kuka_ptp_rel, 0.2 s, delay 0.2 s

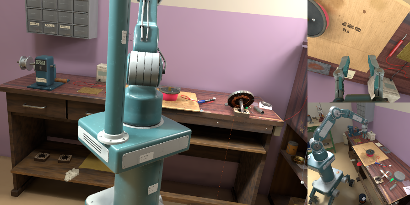R joints 37 38 81 0 61 -17, 488 -356 191, 0 0 -100, 35 94 0, 33. Base. Camera -648 527 435, 72 -63 -31, -63 -77 9

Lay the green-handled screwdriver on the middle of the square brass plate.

PTP_REL {A1 -0.07, A2 -0.15, A3 0.17, A4 -0.04, A5 -0.06, A6 0.09}
SET_base({forward -17.5, left -31.5, turn_left 2.81})
